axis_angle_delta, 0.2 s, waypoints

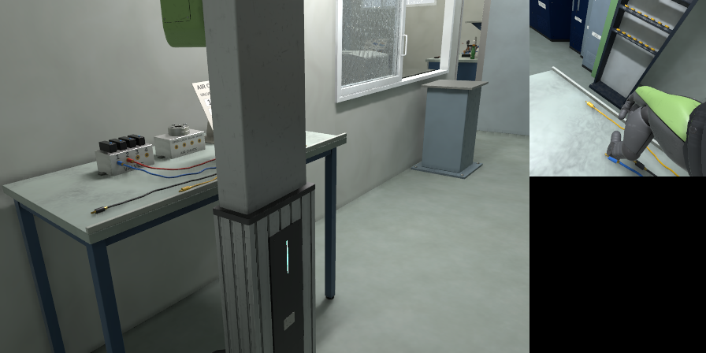R 382 -583 1024, -2 -17 -99, -99 -13 4, 14, tips 17 26 106, 17 67 108, 6 44 74, -10 40 66. Base. Camera -737 755 1343, 60 -73 -32, -78 -63 -4

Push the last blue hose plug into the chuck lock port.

position: 0.0 0.0 -1.2; rotation: 0.24 -0.97 -0.05 0.1; gripper: 1.4; thumb: 0.0 0.0 0.0; index: 0.0 0.0 0.0; middle: 0.0 0.0 0.0; ring: 0.0 0.0 0.0
base: 0.0 0.0 0.0
